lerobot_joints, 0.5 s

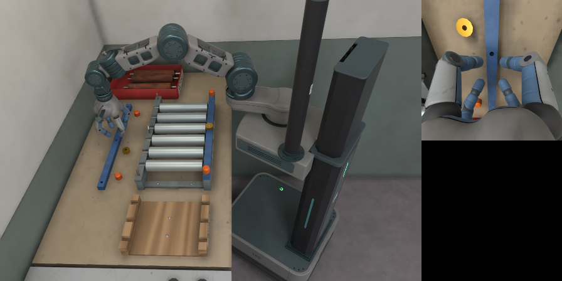R joints -22 -21 50 65 0 65 53, 583 395 52, 0 0 -100, 98 -19 0, 50, tips 0 -35 157, 34 0 157, 0 34 157, -35 0 157. Torso joints 588. Base. Camera -334 914 933, 45 -54 -71, -80 -60 -5
{"j1.pos": -21.7, "j2.pos": -20.6, "j3.pos": 49.7, "j4.pos": 65.3, "j5.pos": 0.4, "j6.pos": 65.1, "j7.pos": 53.0, "grip.pos": 31, "thumb_x.pos": 0.0, "thumb_y.pos": -34.9, "thumb_z.pos": 157.1, "index_x.pos": 34.1, "index_y.pos": 0.0, "index_z.pos": 157.3, "middle_x.pos": 0.0, "middle_y.pos": 33.8, "middle_z.pos": 157.3, "ring_x.pos": -34.7, "ring_y.pos": 0.0, "ring_z.pos": 157.1, "t1.pos": 587.7, "forward.pos": 0.0, "left.pos": 0.0, "turn_left.pos": 0.0}

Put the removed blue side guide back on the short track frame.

{"j1.pos": -21.5, "j2.pos": -20.9, "j3.pos": 52.1, "j4.pos": 66.9, "j5.pos": 0.3, "j6.pos": 61.0, "j7.pos": 53.1, "grip.pos": 31, "thumb_x.pos": 0.0, "thumb_y.pos": -35.0, "thumb_z.pos": 157.1, "index_x.pos": 34.4, "index_y.pos": 0.0, "index_z.pos": 157.4, "middle_x.pos": 0.0, "middle_y.pos": 34.2, "middle_z.pos": 157.4, "ring_x.pos": -35.0, "ring_y.pos": 0.0, "ring_z.pos": 157.2, "t1.pos": 587.7, "forward.pos": 0.0, "left.pos": 0.0, "turn_left.pos": 0.0}
